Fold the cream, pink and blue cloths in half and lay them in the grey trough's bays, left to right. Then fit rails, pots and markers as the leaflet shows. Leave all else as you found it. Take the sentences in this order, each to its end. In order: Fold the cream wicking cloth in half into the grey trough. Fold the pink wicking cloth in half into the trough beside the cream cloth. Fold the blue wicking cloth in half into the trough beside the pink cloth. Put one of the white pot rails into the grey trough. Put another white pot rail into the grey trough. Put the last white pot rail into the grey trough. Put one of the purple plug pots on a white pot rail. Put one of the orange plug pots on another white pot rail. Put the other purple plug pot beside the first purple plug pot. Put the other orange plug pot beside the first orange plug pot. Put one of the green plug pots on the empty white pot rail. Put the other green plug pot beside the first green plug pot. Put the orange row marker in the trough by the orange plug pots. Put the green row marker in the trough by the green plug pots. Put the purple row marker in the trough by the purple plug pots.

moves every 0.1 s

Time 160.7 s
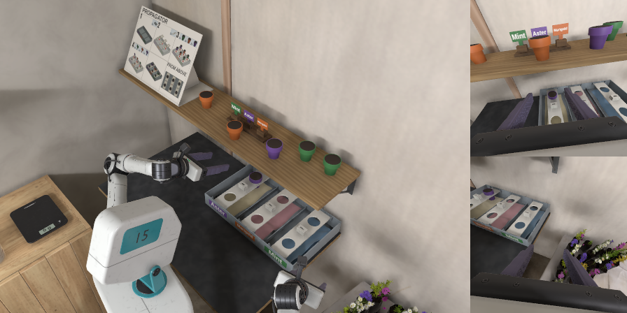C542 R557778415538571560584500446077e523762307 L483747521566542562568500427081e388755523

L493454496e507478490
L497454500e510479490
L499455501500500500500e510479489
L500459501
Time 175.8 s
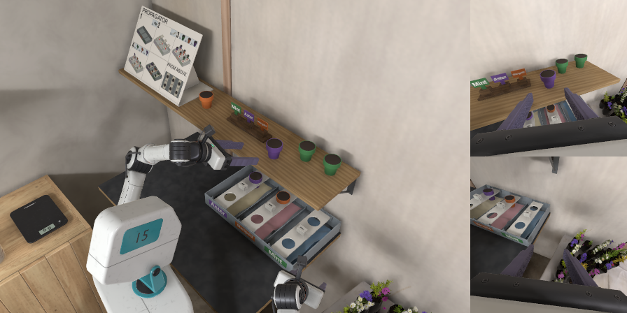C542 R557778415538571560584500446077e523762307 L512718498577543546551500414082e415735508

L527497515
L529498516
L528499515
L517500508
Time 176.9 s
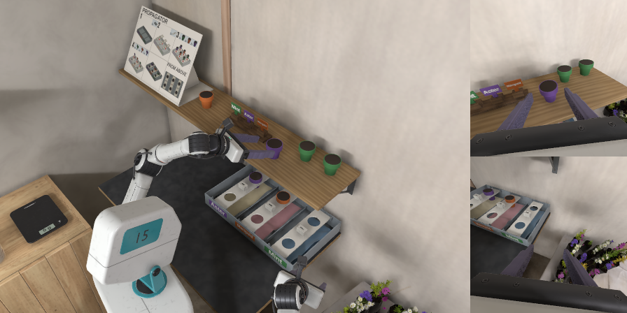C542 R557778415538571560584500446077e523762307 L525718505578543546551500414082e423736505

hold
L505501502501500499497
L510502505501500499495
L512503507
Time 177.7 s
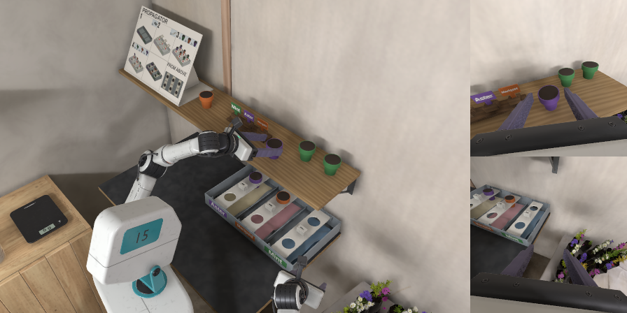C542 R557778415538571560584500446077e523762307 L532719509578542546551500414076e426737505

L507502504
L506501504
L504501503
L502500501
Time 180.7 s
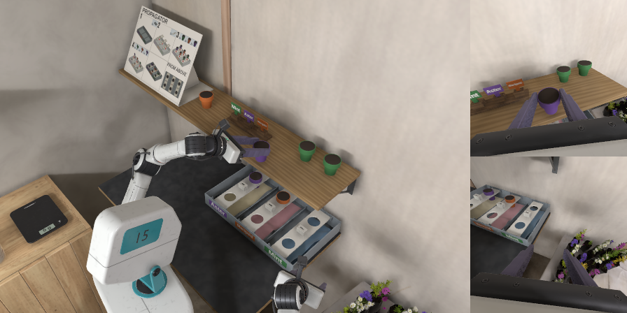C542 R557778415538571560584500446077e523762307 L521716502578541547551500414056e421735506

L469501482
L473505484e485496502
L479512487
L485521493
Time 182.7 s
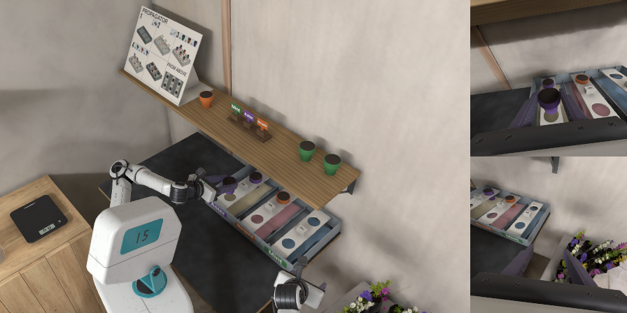C542 R557778415538571560584500446077e523762307 L494783527566542562568500427056e389770528

L500518503
L500513500
L500509499
L500505500
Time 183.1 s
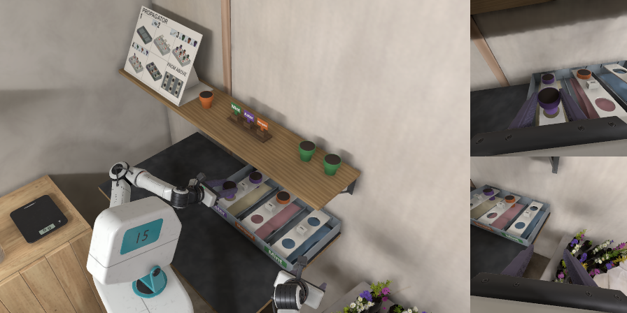C542 R557778415538571560584500446077e523762307 L494789528566542562568500427056e388773528

hold
L500500500
hold
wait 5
L501503502e500498499
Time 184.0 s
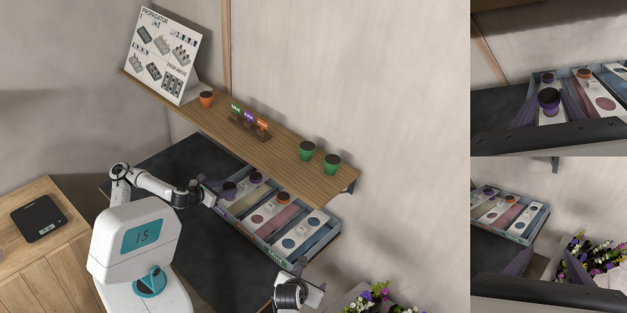C542 R557778415538571560584500446077e523762307 L494790528566542562568500427056e388773528

L502506503
L502508502
L500510501
L500510500
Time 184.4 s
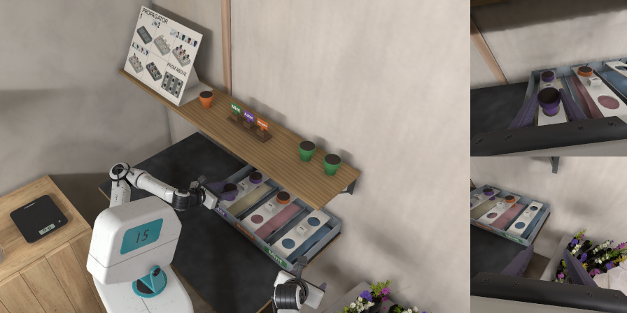C542 R557778415538571560584500446077e523762307 L495794529566542562568500427056e388774528

L500511500
L500511500
L500511500
L500510500
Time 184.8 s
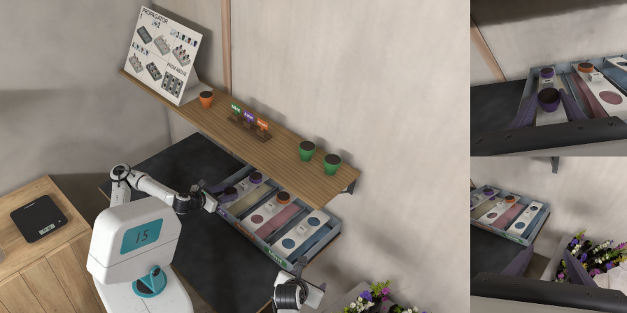C542 R557778415538571560584500446077e523762307 L495799529566542562568500427056e388776529

L500509500
L499507500
L499505500
L500503500
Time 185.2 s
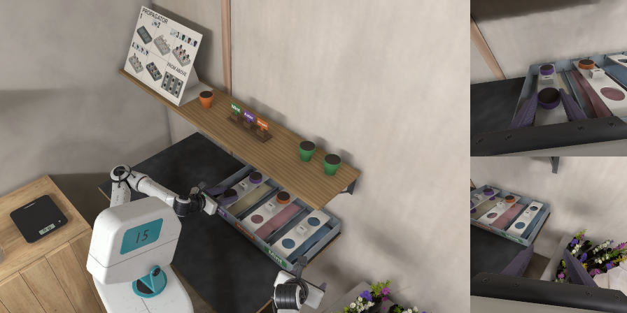C542 R557778415538571560584500446077e523762307 L495801529566542562568500427056e388777529

L501502500
L501502500
L500503500
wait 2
L501503500500500501520
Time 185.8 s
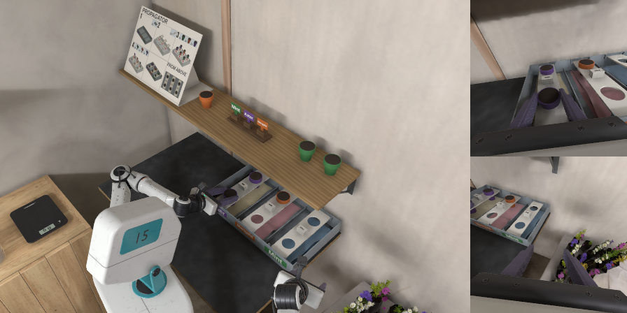C542 R557778415538571560584500446077e523762307 L495802529566542562568500427056e388777529

L501502500
hold
hold
hold
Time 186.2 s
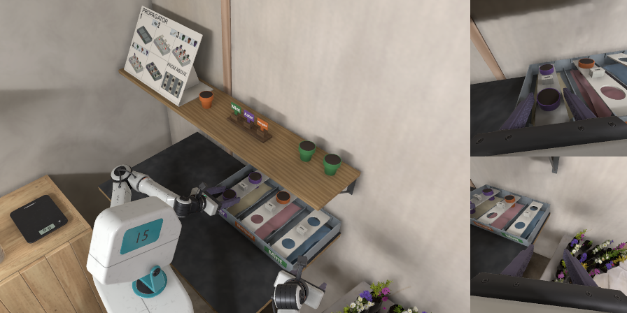C542 R557778415538571560584500446077e523762307 L495802529566542562568500427076e388777529

hold
hold
hold
hold
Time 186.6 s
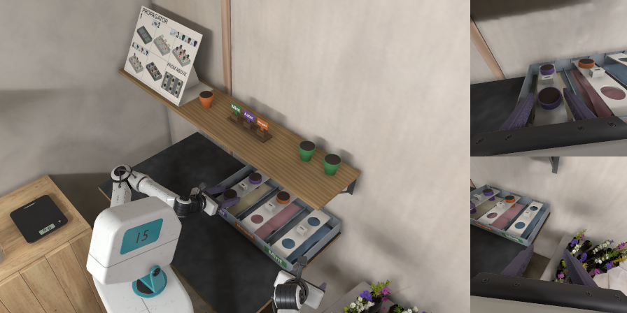C542 R557778415538571560584500446077e523762307 L495802529566542562568500427076e388777529

hold
L498497498
L496494496499500499500
L495491495
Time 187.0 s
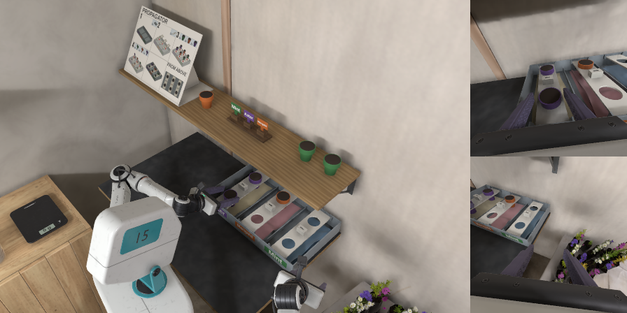C542 R557778415538571560584500446077e523762307 L494800528566542562568499427076e388777529

L494488496
L493483497
L490478498500499500503e495489497
L486472500
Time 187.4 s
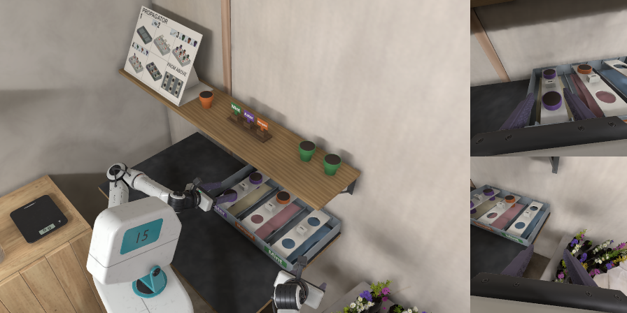C542 R557778415538571560584500446077e523762307 L491793527566542562569499427076e385774528

L483466503500498500505
L480462507
L479461510500498501500
L477462513500497500500
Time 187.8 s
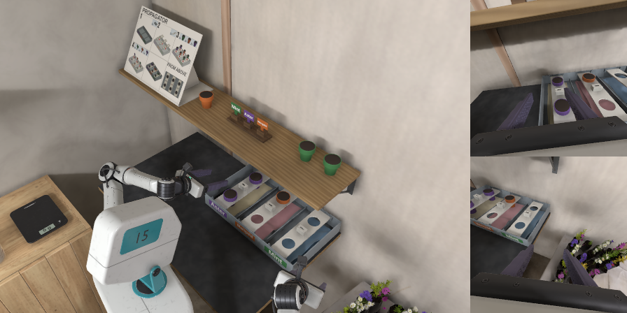C542 R557778415538571560584500446077e523762307 L481775530564542564571500429081e379771526

L476463515500497500500
L472463519500496500500
L470464522500496500500
L475471520500497500500
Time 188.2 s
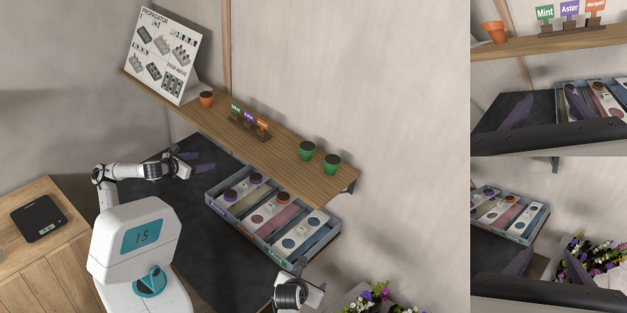C542 R557778415538571560584500446077e523762307 L469759538561543567574499433081e372770524

L480479517500497500500e489498496
L483482514
L483480514501498500500
L479473519501498500500
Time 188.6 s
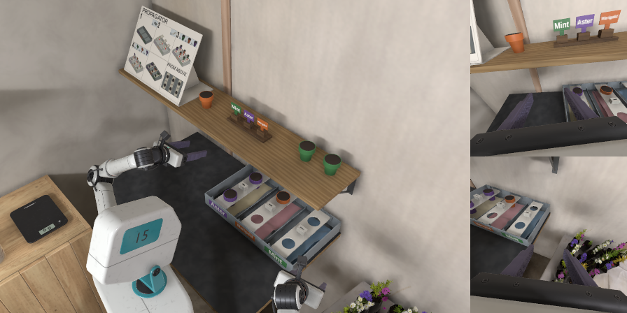C542 R557778415538571560584500446077e523762307 L461751545559542569576500435081e368770523

L476465523500498500500
L478459522
L481456520
L484455518
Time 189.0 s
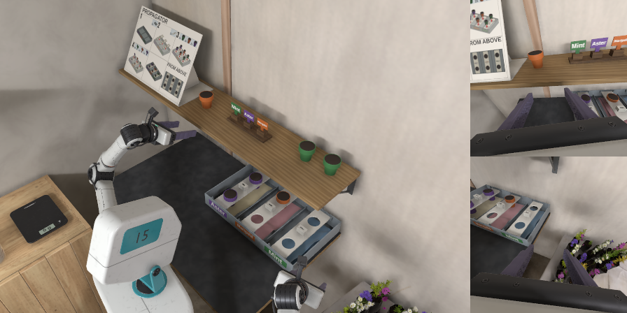C542 R557778415538571560584500446077e523762307 L451732554558543569577499436081e370766522

L486458516501499499500
L490469513
L494481511e503489497
L500489513
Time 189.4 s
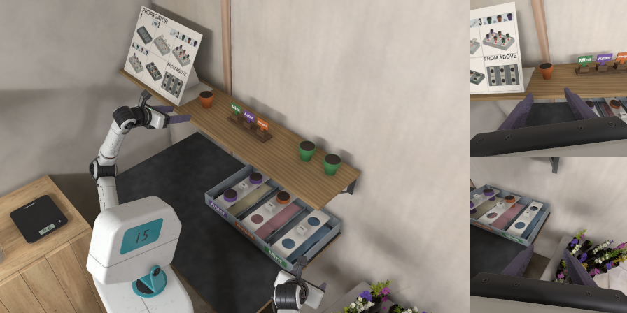C542 R557778415538571560584500446077e523762307 L447720560558543570577499436081e374758521

L506493517
L514496521
L518497524
L522498525
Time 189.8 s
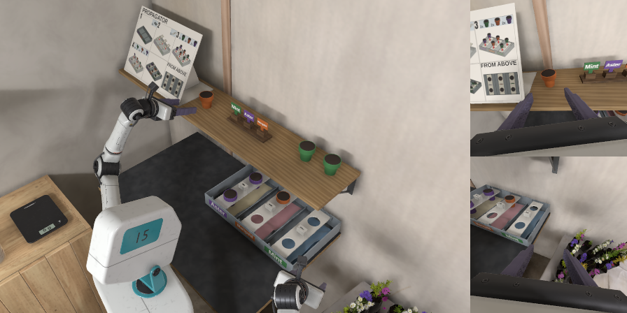C542 R557778415538571560584500446077e523762307 L452719568558543570577499437081e378756522

L524498526
L525499526
L523499523
L514499514
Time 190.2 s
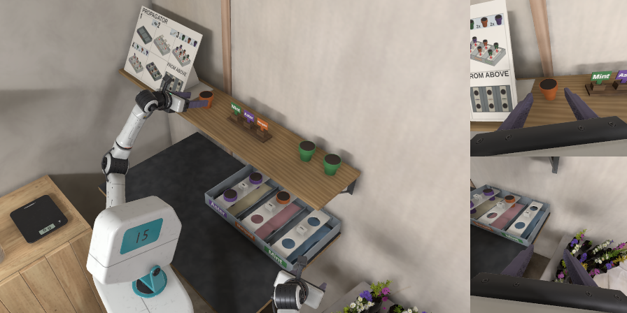C542 R557778415538571560584500446077e523762307 L464718580558543570577499437081e386753522

L505499504
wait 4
L500500500
hold
hold
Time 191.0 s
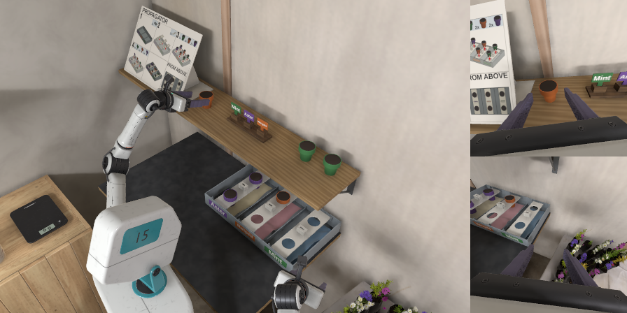C542 R557778415538571560584500446077e523762307 L464718580558542570577499437081e387753522

L503501504500500500497
L507502509500500500495
L510502511
L509502511500499501500
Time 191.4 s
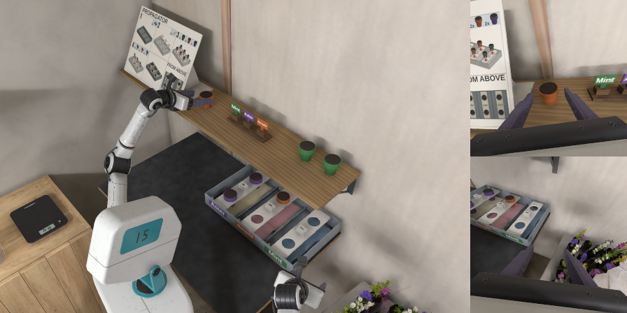C542 R557778415538571560584500446077e523762307 L467719583558542570577499437078e389753522

L508502510
L508502509501500500500
L506502508
L506501506
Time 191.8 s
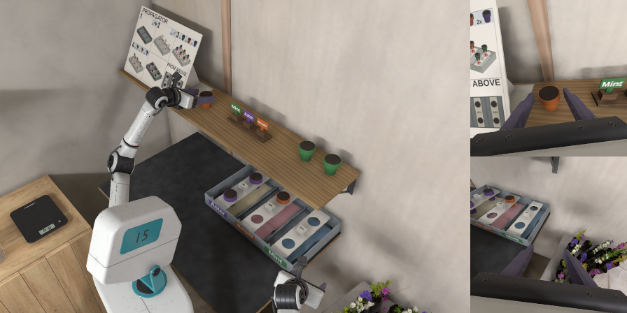C542 R557778415538571560584500446077e523762307 L470720588557543570578500437076e392752522

L505501505
L503501504
hold
hold
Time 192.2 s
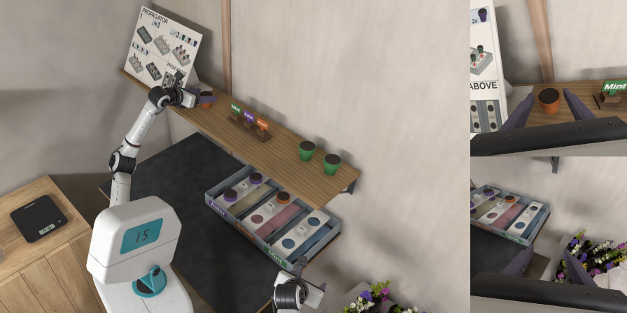C542 R557778415538571560584500446077e523762307 L471720589557542570578500437076e393752522

L500500500
hold
L500500501500500500495
L500500500
hold
L500500500
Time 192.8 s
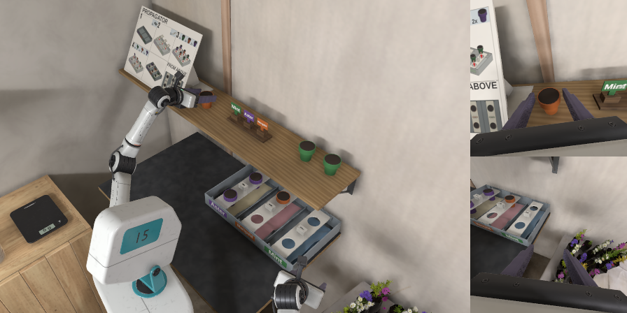C542 R557778415538571560584500446077e523762307 L472720589557542570578500437071e393752522

L500500500500500500495
L500500500
L500500500500500500495
hold
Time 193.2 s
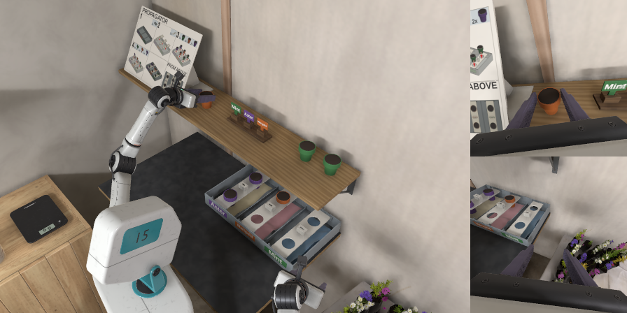C542 R557778415538571560584500446077e523762307 L472720589557542570578500437061e393752522

L500500500500500500495
hold
L500500500500500500495
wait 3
L499496499
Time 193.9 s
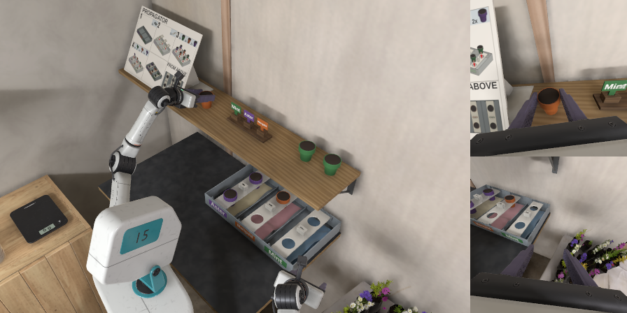C542 R557778415538571560584500446077e523762307 L471720589557542570578500437056e393752522

L498492498
L497491496
L496494494500500499500
L492497490
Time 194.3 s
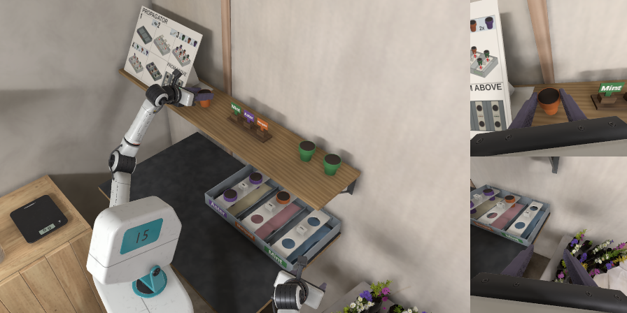C542 R557778415538571560584500446077e523762307 L470717587557542570578500437056e394751521

L488499485
L483499480e483503500
L480499476e481502499
L477499472499500501500
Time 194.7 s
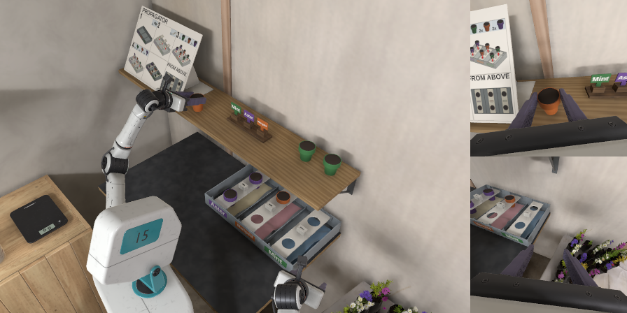C542 R557778415538571560584500446077e523762307 L462716578557541571578500437056e386752522

L476500471
L477500471
L478500472
L480502476
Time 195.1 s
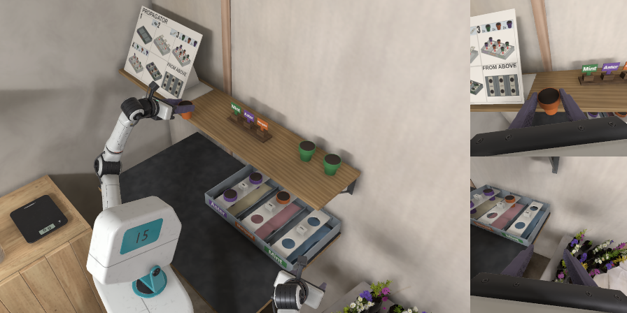C542 R557778415538571560584500446077e523762307 L452716565557542571578500437056e379754521

L483506480
L487514484
L491523487
L501528487499501500500
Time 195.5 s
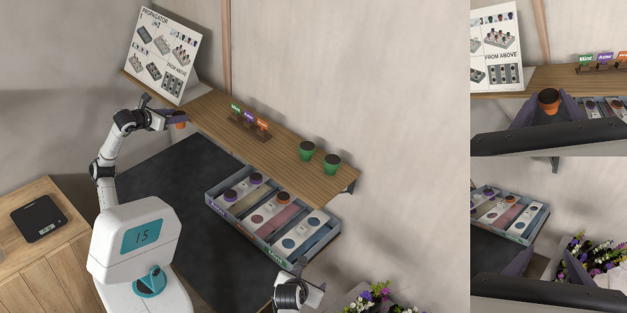C542 R557778415538571560584500446077e523762307 L447724558557542571578500437056e373760521

L511528485499502500500
L521528478500503501500
L528528472500504501500
L532529468499505500500e502502501
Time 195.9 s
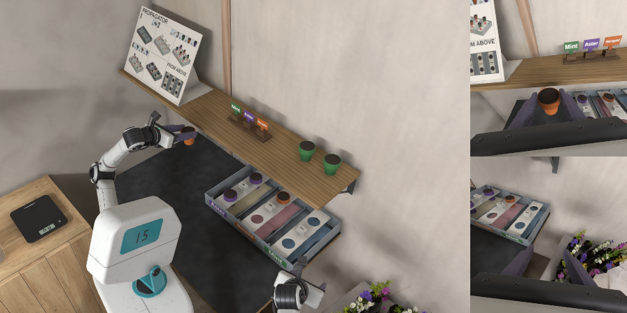C542 R557778415538571560584500446077e523762307 L457736548560542568575500434056e372765523

L534528466499506500500e505499501
L533526467500505500500e508497502
L532525469500505500500e512497503
L532523470499506500500
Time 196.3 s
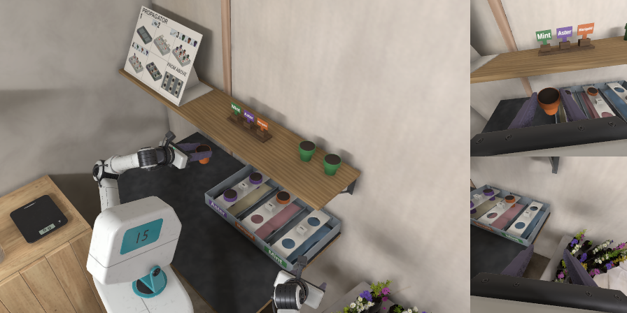C542 R557778415538571560584500446077e523762307 L472748534565542563570500428056e375764523

L534522471499507500500
L536521471500507500500
L536520471500507500500
L536519472500507500500
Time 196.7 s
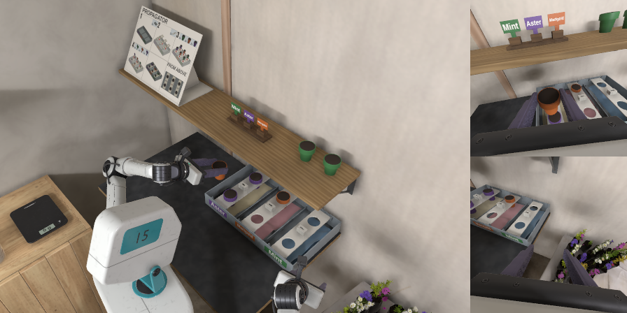C542 R557778415538571560584500446077e523762307 L488757521571542556562500422056e385762525

L536519474500506500500e525493501
L535519476500506500500e526493499
L533519477500505500500
L530520479500504500500
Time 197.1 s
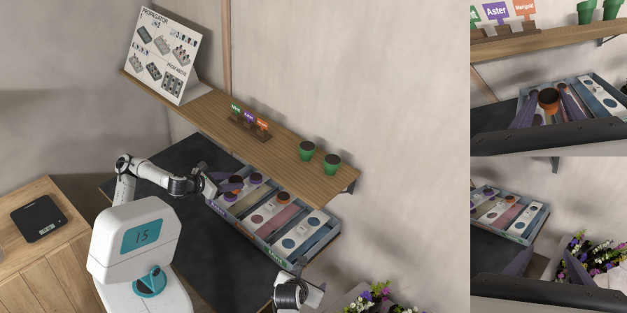C542 R557778415538571560584500446077e523762307 L503766511575543550556500417056e397759525

L528520481
L526521483
L525523484
L524523486
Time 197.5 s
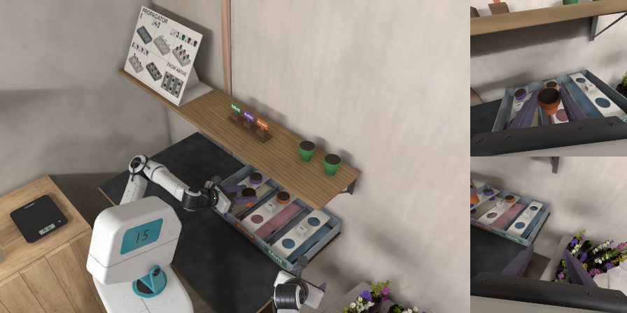C542 R557778415538571560584500446077e523762307 L515776503576543550555500416056e411759524

L523523487e524502495
L518522490500501500500
L513519493
L507517496
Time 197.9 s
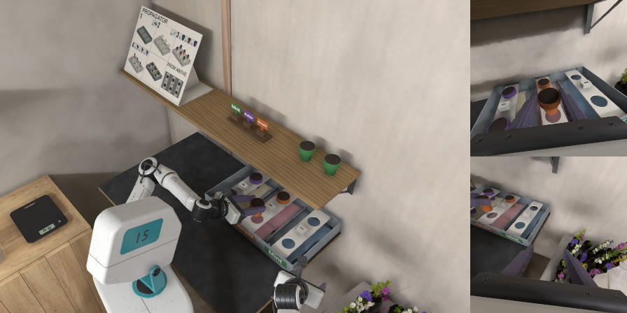C542 R557778415538571560584500446077e523762307 L522785499576542549554500416056e420761522

L502514498
L500512499
L499509500
L500505500
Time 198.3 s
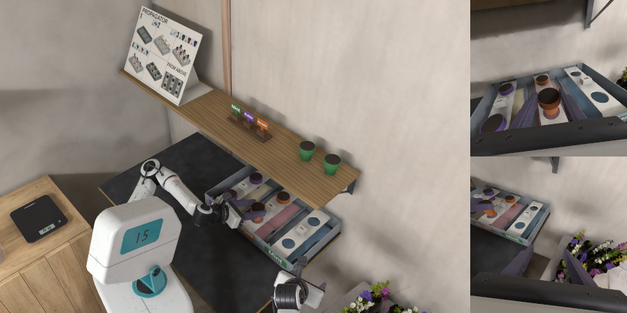C542 R557778415538571560584500446077e523762307 L522789499576542549554500416056e421764522

L500502500
hold
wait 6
L500503500
L500506501
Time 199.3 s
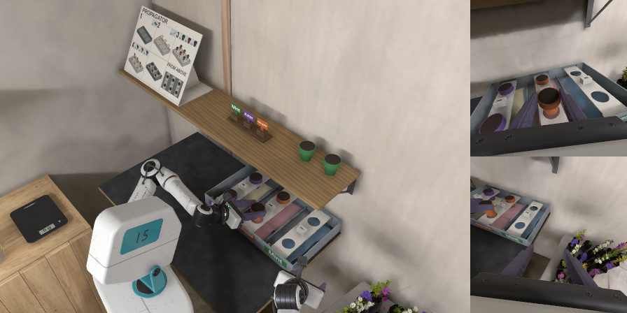C542 R557778415538571560584500446077e523762307 L522790499576543549554500416056e421764523

L500508501
L500509500
L500511499
L500511500
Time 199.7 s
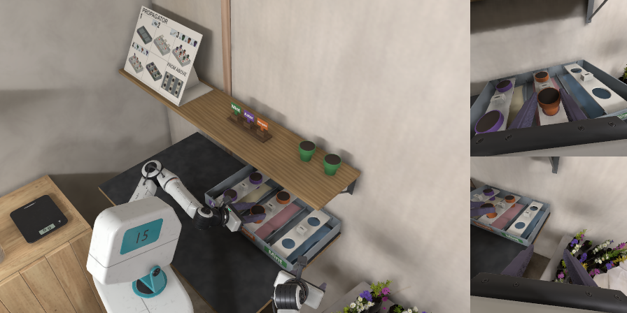C542 R557778415538571560584500446077e523762307 L522795499576543549554500416056e422767523

L500511500
L499511500e501503500
L499510500e500501500
L500508500
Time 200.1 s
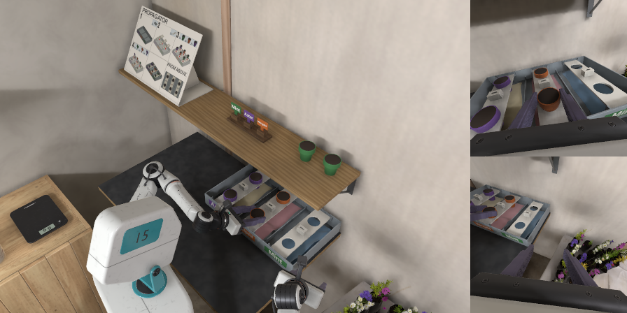C542 R557778415538571560584500446077e523762307 L522799499576542549554500416056e422768523

L500506500
L500505500
L500504500
L500503500
